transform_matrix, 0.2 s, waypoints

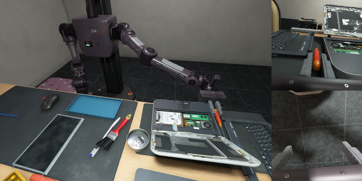R 442 33 549, 0 0 -100, 0 100 0, 110. L 554 789 765, 100 6 -7, 7 -100 0, 17. Camera 1022 550 1227, -75 -20 -63, -23 97 -4
right matrix: -1.000 0.000 -0.002 0.442 0.000 1.000 -0.002 0.033 0.002 -0.002 -1.000 0.549; gripper: 0.110
left matrix: 0.070 0.065 0.995 0.554 0.004 -0.998 0.065 0.789 0.998 0.000 -0.071 0.765; gripper: 0.017

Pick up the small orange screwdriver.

right matrix: -1.000 0.000 -0.001 0.442 0.000 1.000 -0.001 0.033 0.001 -0.001 -1.000 0.549
left matrix: 0.072 0.066 0.995 0.553 0.005 -0.998 0.066 0.790 0.997 0.000 -0.072 0.766; gripper: 0.000
